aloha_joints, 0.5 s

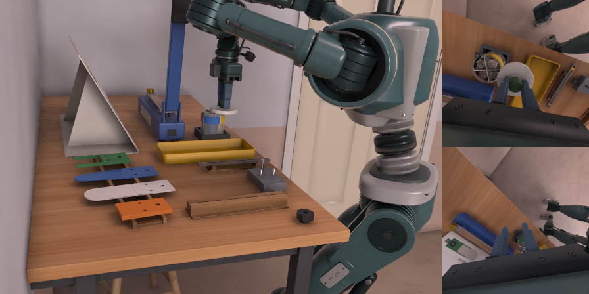R joints 113 35 -102 77 -72 97 117, 532 -211 240, 0 -1 -100, -97 -24 0, 28. L joints 107 15 -106 96 -74 78 -53, 429 12 129, 0 1 -100, -78 63 1, 25. Torso joints 384. Base. Camera -140 1199 438, 41 -85 -32, -89 -45 6
[1.876, 0.264, -1.848, 1.673, -1.294, 1.367, -0.917, 0.22, 1.974, 0.608, -1.773, 1.343, -1.264, 1.685, 2.046, 0.26, 0.384, 0.000, 0.000, 0.000]

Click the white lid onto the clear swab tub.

[1.870, 0.215, -1.850, 1.612, -1.306, 1.382, -0.925, 0.19, 1.974, 0.608, -1.773, 1.343, -1.264, 1.685, 2.046, 0.26, 0.384, 0.000, 0.000, 0.000]
